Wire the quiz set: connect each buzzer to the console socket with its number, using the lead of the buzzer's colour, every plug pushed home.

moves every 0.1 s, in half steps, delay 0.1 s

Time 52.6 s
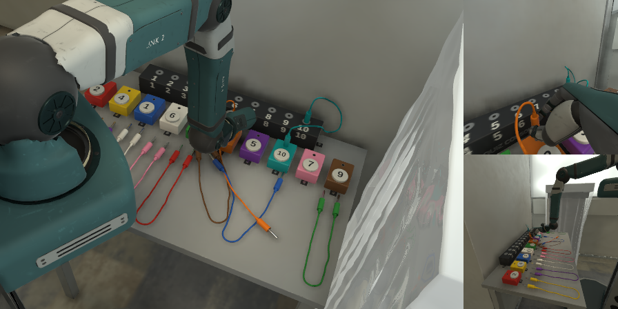C548 R522715473486568572595490528003t514533624i516558625m507545563e496597415

Rt501513496i502488496
Rt500516495i502485494
Rt500518494i502483493
Rt500520493i502481492
Rt500516494i502485494
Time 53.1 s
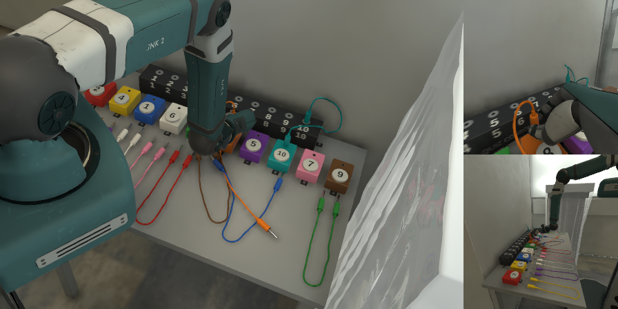C548 R522716473486568572595490528003t515534624i516558625m507545563e496599414

Rt500505498i501495498
R500500500498500500500t500499500i500501500
R500488502496502504500t500497500i500503500
R500476502495502510500
R500470502493504512500
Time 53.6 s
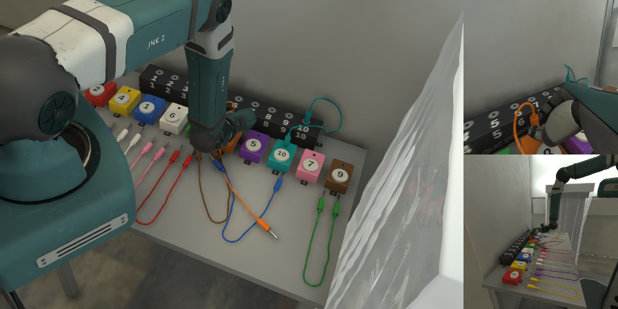C548 R522715473485569571596492527006t515531624i516560625m507545563e496597415

R500472500493504510500
R500484500496502506500i500502500m500500502
R500494500m500497504
Rm500499507
R500500500i499501500m500500504
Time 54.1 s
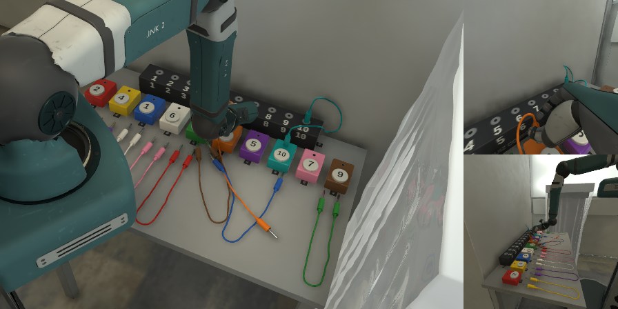C548 R522710473482570569597499526007t515531624i516562625m507543566e497589415

Rt500503500i500497500m500501507
hold
Ri500496500
Rt500503500i500496500
Ri500496500
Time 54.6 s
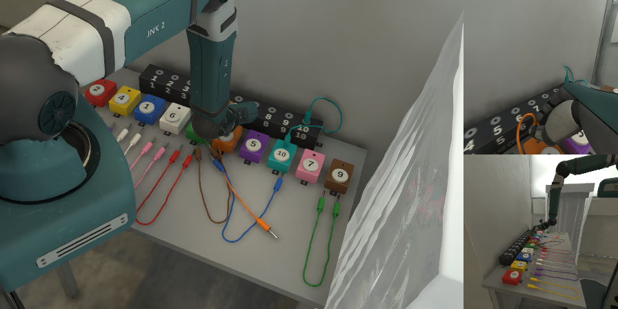C548 R522710473482570569597499526003t515534624i516560625m507543574e497589415

Rt500503500i501496500
Ri501496500
Rt500503500
Rt500501500i500497499
Rt501506498i501493497m500500498
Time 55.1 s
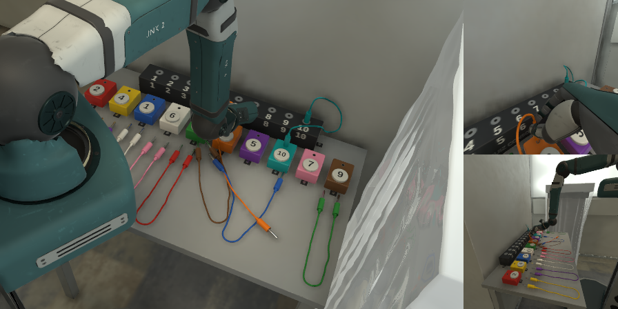C548 R522710473482570569597499526000t515536624i517556626m507543574e497589415

Rt501511496i502489495m500500497
Rt501512496m500500497
Ri502488496m500500497
Rm500500497
R500500500m500500497
R500508500t501512496m500500497
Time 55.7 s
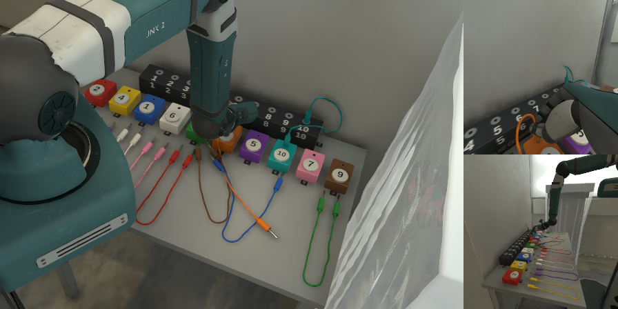C548 R522710473482570569597499526000t516537624i517554625m507544569e497589415

R498516500
R498522498m500500497
R498526498
R498532498m500500497
R498534498
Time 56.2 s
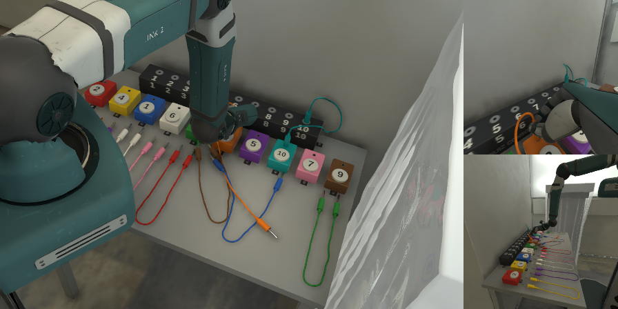C548 R522712473483569570597499525000t518537624i517554625m507544565e496592415

R498534498
R500524500m500501499
hold
hold
R498510498496500502500t499510497i501490496
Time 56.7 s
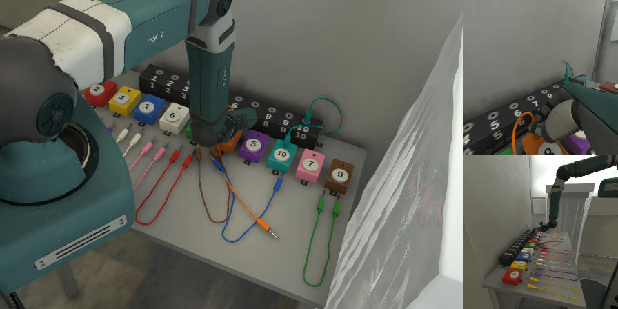C548 R522715473483570570597499525000t518537624i518554625m507544563e496594415

R498502498t498503499i500499499m500499505
Rt498494500i499508500m499501507
R500500498t498491500i498511500m499501508
R503488484500502500500t498490500i498511500
R506468468500504500500i498508500m500500502
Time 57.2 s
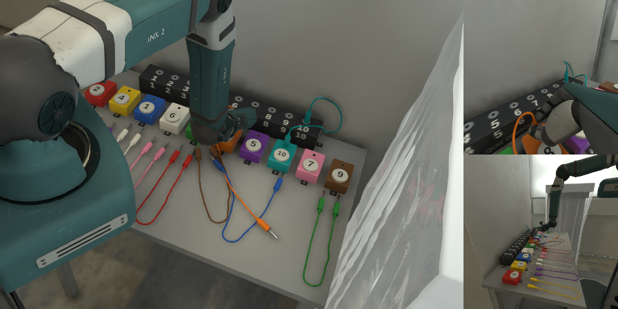C548 R521714472482570569597500525007t516531624i516562625m506545571e496593415

R503448450498504498500t500498500i499502500m500500501
R499434436496504496500m500499501
R486422429487494487500t500501501
R480418423475482475500m500499501
R484432415466476470500m500499501
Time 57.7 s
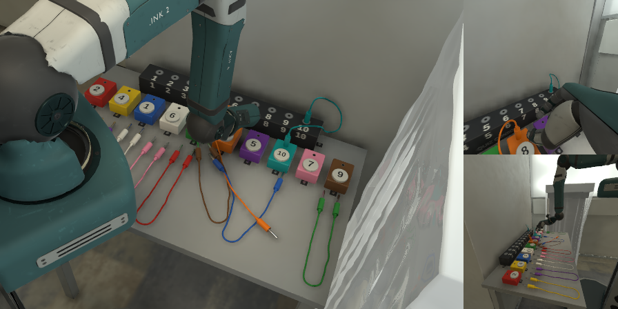C548 R521698456487576563596494526013t515528624i515566625m506544573e500576412

R495454410462474468500
R512482413460476468500m500500501
R524504415460476470500m500500501
R530516418458476470500
R532518420459476472500
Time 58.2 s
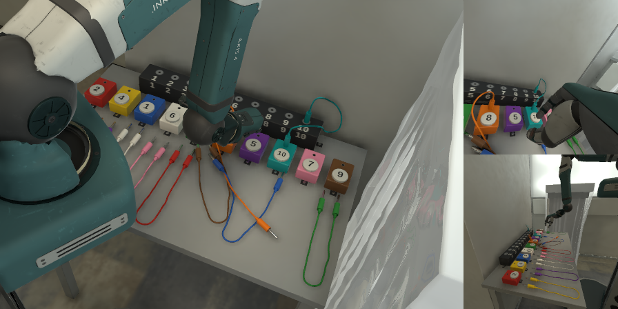C548 R524692431502595532584481552012t515528625i515566625m506544574e506560404

R534520418459476474500
R536526416459476476500
R534542416459478480500
R532560422463478482500
R523574447471480485500
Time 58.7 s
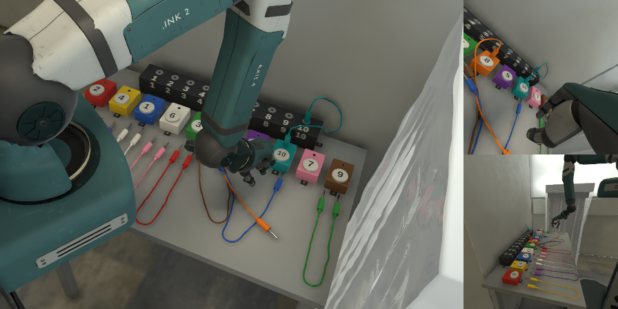C548 R533700408520598498566488575012t515528625i515566625m506543574e516563394

R513578471480484491500
R503568488488490497500
R500550496496496498500
R500526498
R502508500
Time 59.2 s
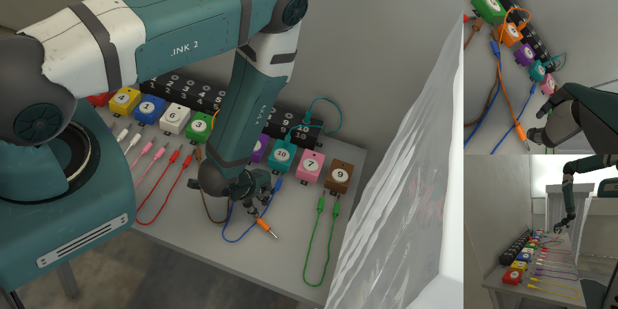C548 R536717402527595487557495582012t515528625i515566625m506543574e521580392

hold
hold
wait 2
R506518496498498498500
R512536491496496494500
R514546491496496492500
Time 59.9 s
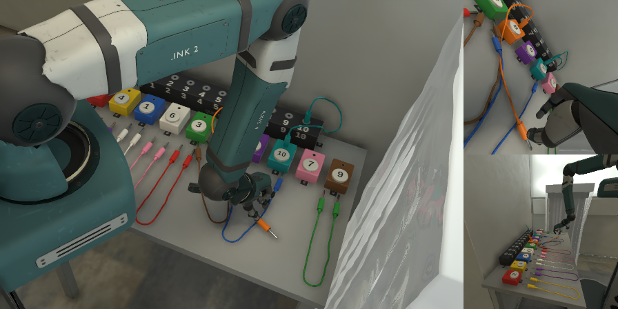C548 R537720402529595487556495583012t515528625i515566625m506543574e521583392

R512548493496494492500
R506542498
R502530500
R500516500
hold
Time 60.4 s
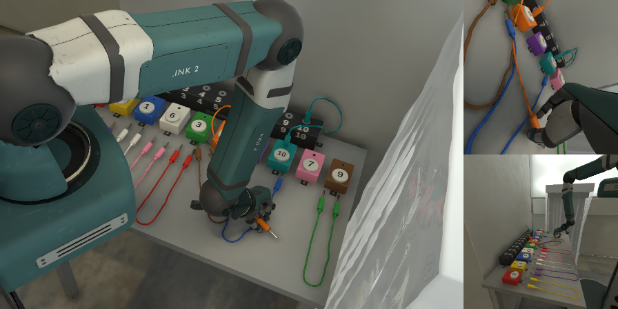C548 R539730401533593485553495584011t514529624i515566625m506543574e522594390

hold
hold
R500506500494488490500t501501500i500499500
R498506500489478481500t502506499i501494499m500500499
R496506502489474475500t502512497i502488497m500500497
R494506502489474473500t502515495i502485495
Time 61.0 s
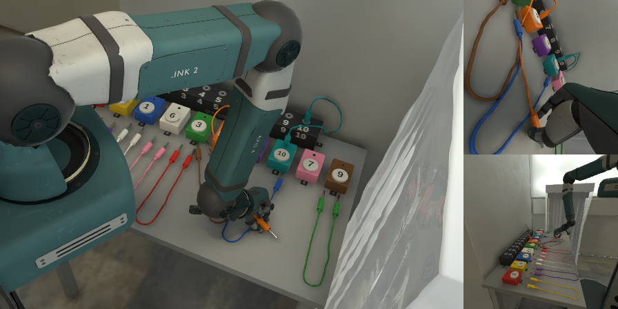C548 R539730400540590484546495589008t514531624i515564625m506543574e522596390

R494504502491478472500t502510497i501491497m500500497
R494504502493480472500m500500497
R494506500493480472500m500500497
R496508498493484474500i501493498m500500497
R498506500495490484500t502508498i501494498m500500497
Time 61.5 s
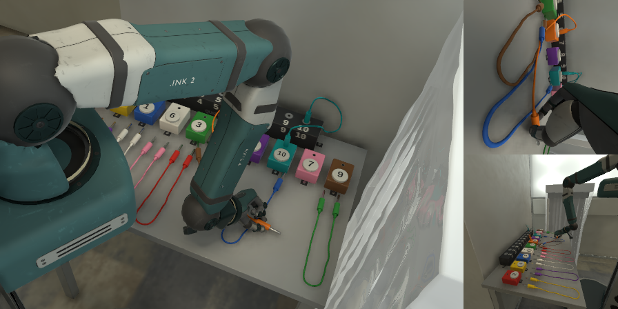C548 R539731400564576487526494597003t514535623i516560624m506544569e519605392

R498504500t502506499i501494499m500500497
Rm500500497
Rt502505499i501494499m500500497
Rt501503499i500496499
Rt500501500i500499500m500500501
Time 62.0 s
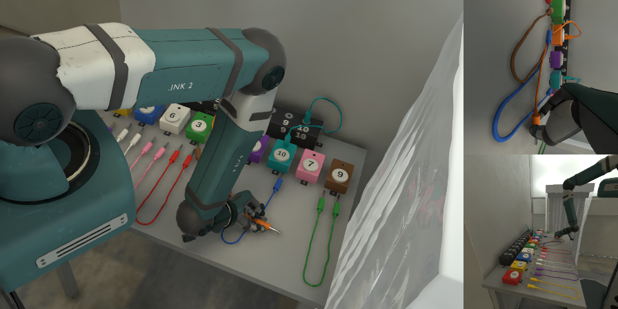C548 R539731400570571489521495598003t514535623i516561625m506544565e518607391

Rt500499500i500501500
hold
hold
hold
Rt502499501m500500509
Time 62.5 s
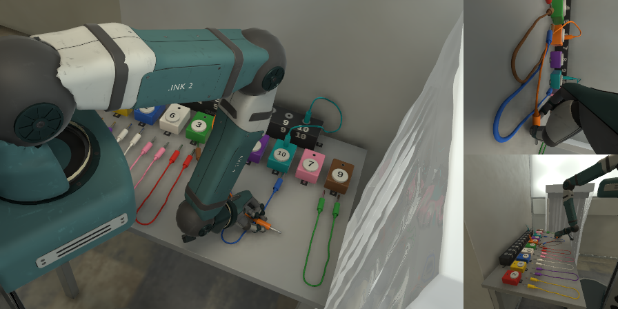C548 R539731400570571489521495598004t513534623i515563625m506544566e518608391

Rt502505499i501493498m500500507
Rt503511497i502487496m500500502
Rt503513495i502485495m500500497
Rt503514496i502487496
Rm500500497
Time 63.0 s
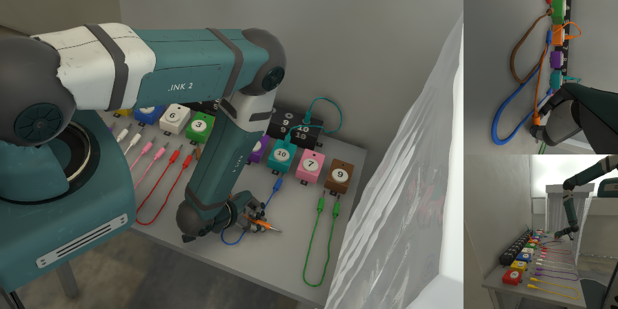C548 R539731400570571489521495598002t513535623i516560624m507543570e518608391

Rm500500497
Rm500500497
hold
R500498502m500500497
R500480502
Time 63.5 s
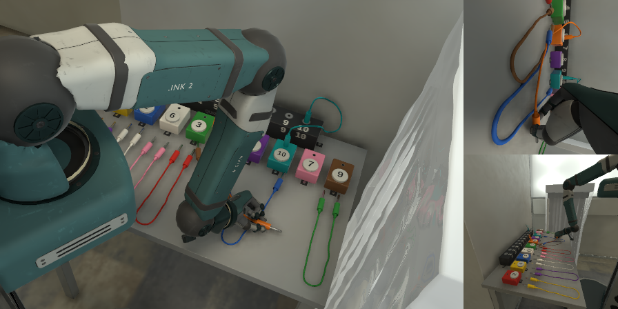C548 R539731400570571489521495598002t513536623i516561625m507543566e518608391

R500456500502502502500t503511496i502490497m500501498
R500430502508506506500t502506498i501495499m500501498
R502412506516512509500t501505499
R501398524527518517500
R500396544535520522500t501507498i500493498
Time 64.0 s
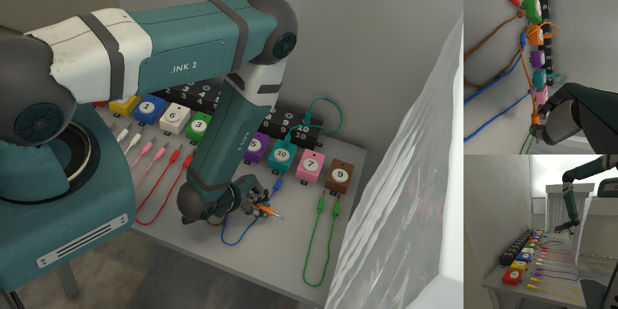C548 R538715402565575491528488595003t515536624i516561625m507544562e520594393

R499412566539518526500t501508497i501492497
R498432582543518528500t501510497i501490497
R497448590544518532500t502511496i502489496m500501500
R495458592544516534500t502513495i502488496
R495464592542518534500
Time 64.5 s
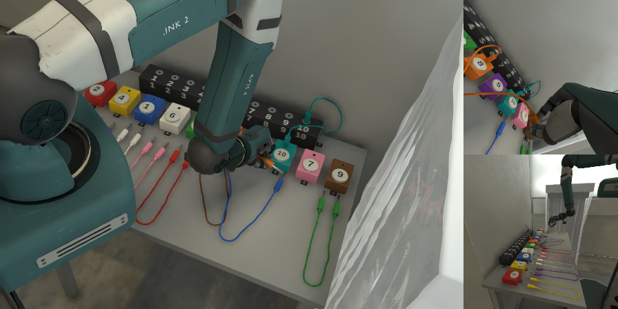C548 R537695422542590513550465579002t514536623i516560625m507545562e514571399

R497466590542518534500t502514495i502487496
R501468592542518536500
R505474592540520536500
R515480593540520538500
R523486599540522538500
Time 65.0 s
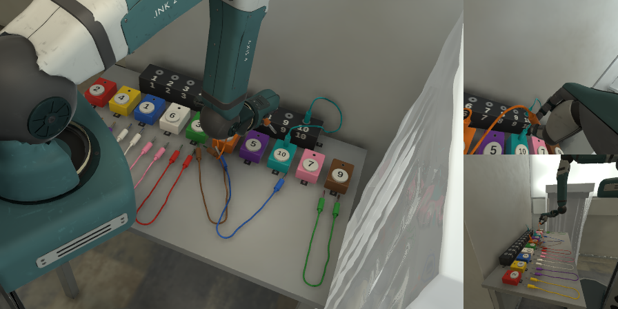C548 R536687448517589542575460553001t513537623i517560625m507545562e507564404

R533492602538522538500
R541500604536520536500
R545518602534518532500
R543536590527516529500
R531556565517510519500
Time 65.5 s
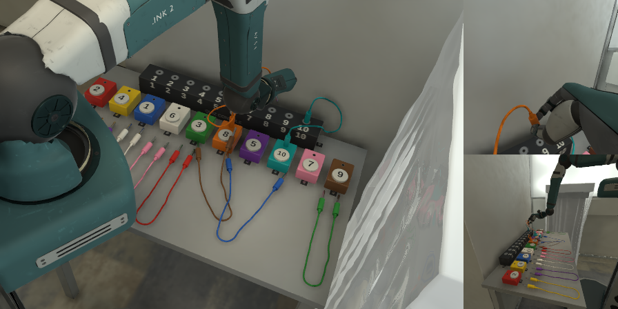C548 R545688477499573568593476527001t513537623i517560625m507545562e504573409

R520568535508504508500
R511562513t505513496
R506550502
R502528498
R502510496t504511496i500490496
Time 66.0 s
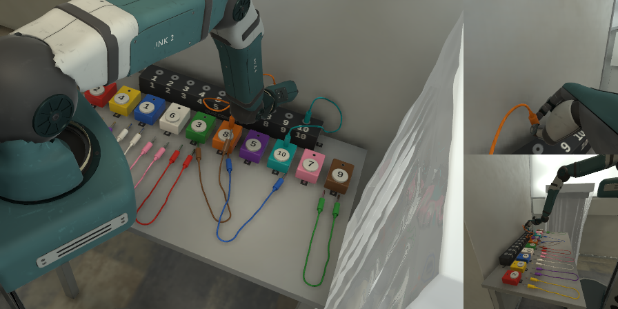C548 R549703485497569573595481523001t513537623i517560625m507545562e503593411

Rt504506498i500495498
Rt504505499i500496499
Rt503505499m500500501
Rt501505499
R500500500502502502500
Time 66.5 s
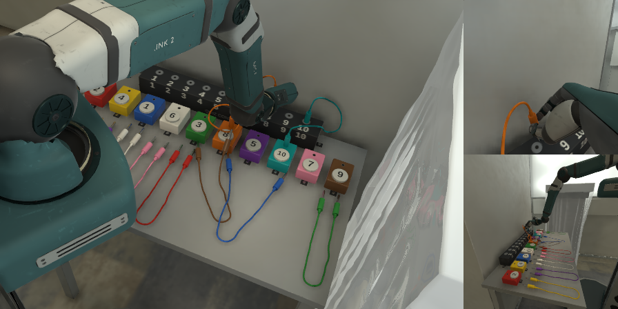C548 R549703485497569573595480523002t516536624i516561625m507545563e503594410

R500502496513512517500
R499504490528522535500
R502508492526520531500
R502510496
R500510498
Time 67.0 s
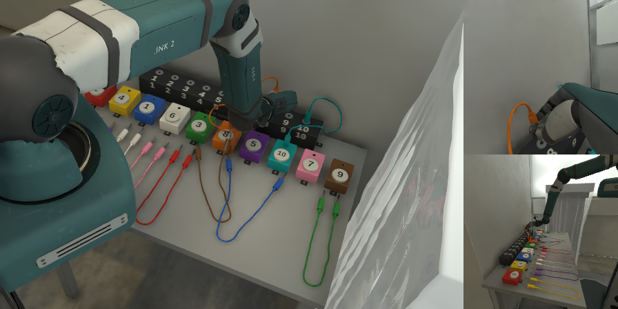C548 R549704484494556583600497509002t515536624i516561625m507545563e503596410

R500510498
R500512500t500506498i501494498
R502512500
R500508500
hold
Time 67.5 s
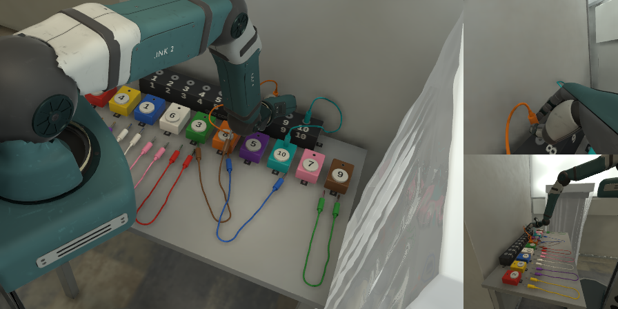C548 R549707484494556583600497509002t515537624i516561625m507545563e503600410

R500500500
hold
hold
R500502498502502502500t501509497i501491498
R500506496504502502500
R502510498
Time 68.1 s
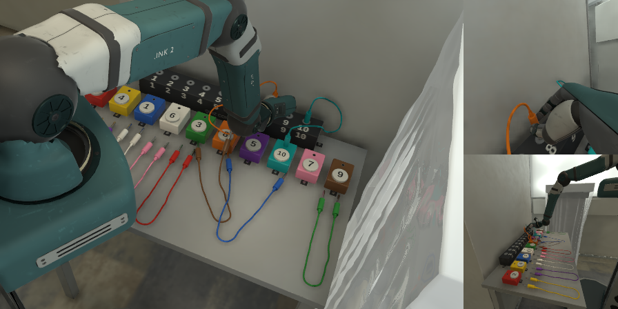C548 R549707484494556583600497509001t514537623i516561625m507545563e503600409

R502512500t501510497i501490497
R500514498
R500514498
R500510500500500502500t501511496i502488496
Rt500514495i502486495
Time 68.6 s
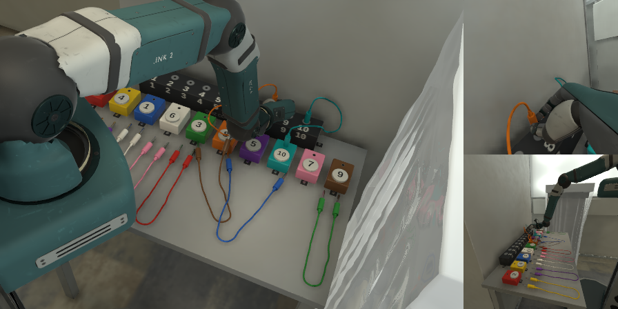C548 R549710484495554584600497508000t515538623i516560625m507545563e503604409

Rt500516494i503483494
Rt500518493i503481493
Rt500516494i503483494
R500504500t500507498i501493498
R500500500t500499500i500501500
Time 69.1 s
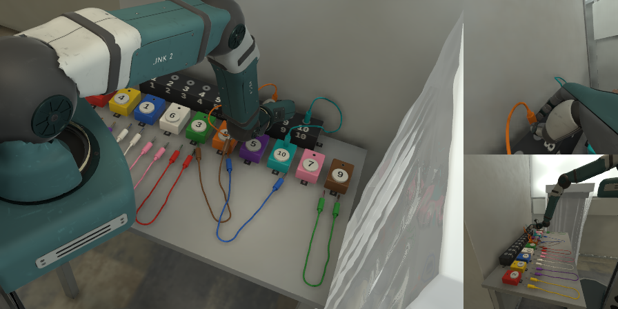C548 R549710484495554584600498508000t516538623i516559625m507545563e502604409

R500492502490496501500t500497500i500503500
R502480506478492499500i500503500
R504470510472490499500
R504468510472490501500
R502478506482492501500
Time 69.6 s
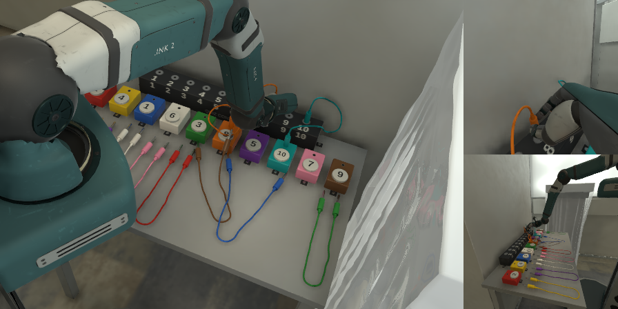C548 R549707484491565576599499513005t515535624i516563625m507545563e503596410

Ri500499500
R500500500498500500500
R500500500
Rt500497501i500497500m500498509
R500500500500500500500i500496500m499498511
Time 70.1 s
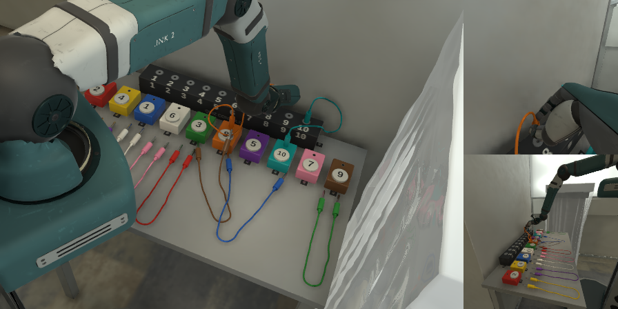C548 R550704485489571570599500516005t515534624i516562625m507545563e503591410

Ri500495500
Ri500495500
hold
Rt500506499i500496499
Rt500510497i501493497m500500497
Rt501511497i502492497
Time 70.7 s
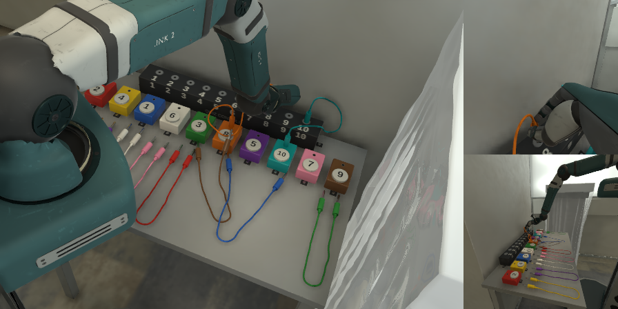C548 R550704485489571570599500516004t515531625i516557626m506543574e503591410

Rt501512497i502491497m500500497
Rt500509498i501493498m500500497
Rt500506499i500494498m500500497
R500508500m500500497
R500516500t500507498i501493498m500500497
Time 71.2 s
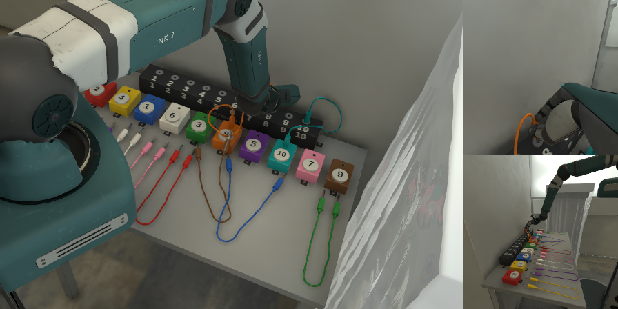C548 R550704485489571570599500516002t515534624i516557626m506544569e503591410

R498522498m500500497
R498528498
R500528500t499509497i501491497
R498528498t499510497i502490496m500501499
R500518500t500511497i502488496
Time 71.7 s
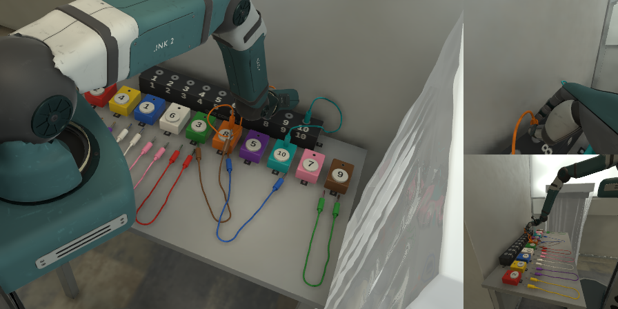C548 R549708485489571570599500516003t516534624i516558626m506544566e503595410

R500512500t500512497i502487496m500500499
R500512500t500513496i502486495m500500499
hold
Rt499513496m500501498
hold
Rt499511497i501488496
R498506500t499505499i500495499m500499500
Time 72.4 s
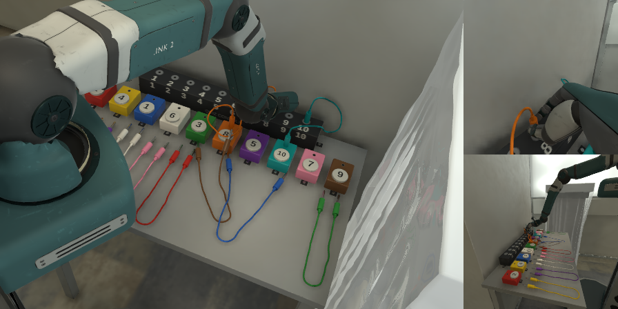C548 R550709485489570570599500516003t517534624i517557626m506545563e503596410

R498502500t500499500i500501500m500499501
R500494502t500497500i500502500
R500482502t500496500i500503500m500500501
R500474502
R500472502
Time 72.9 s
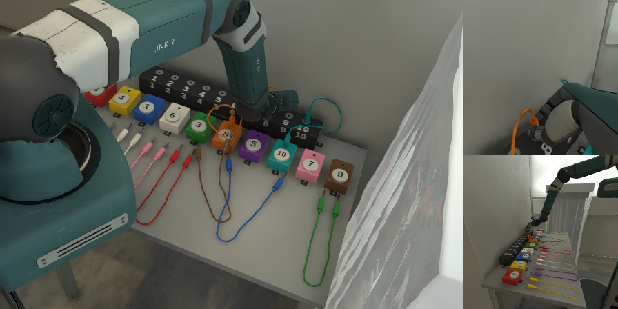C548 R549708485489571570599500516007t516531624i516560626m506545564e503594410

R500482502t500501500i500503500m500499503
Rt499501500i499502499m500498504
Rm500500503
R500498500t499500500m500498504
Rt500504500i500497500m500500506
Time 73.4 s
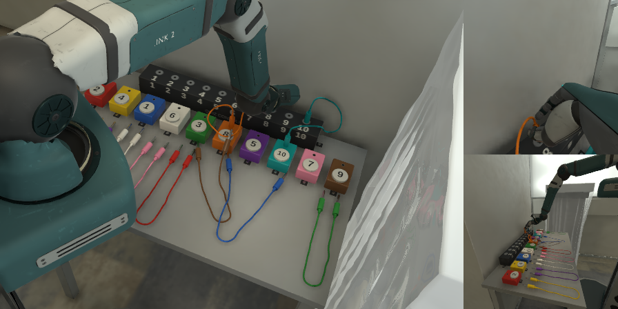C548 R549704485489571570599500516008t516530625i516563625m506543568e503590410

Rt500506500i500496500m500500506
Ri500496500
Rt500505500i501495500
Rt500505500i501495500
Rt500505500i501495500
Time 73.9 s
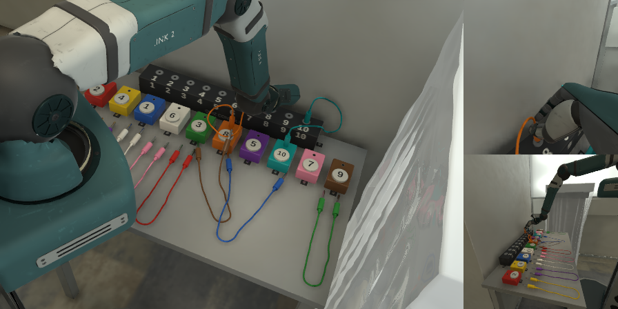C548 R549704485489571570599500516000t515536625i516559625m506543574e503590410

Ri500495500
Rt500505499i500495499
Rt500511496i501489496m500500497
Rt501517494i503485494
Ri503485494m500500497
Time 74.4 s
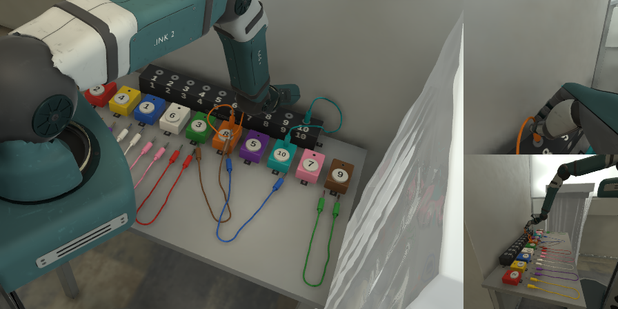C548 R549704485489571570599500516000t516539625i516555626m506543573e503590410

Rm500500497
Rt501514495i502487495m500500497
R500508502t500510497i501490497m500500497
R502514502t499508498i500492498m500500497
R500522500t499510497i500491497m500500497
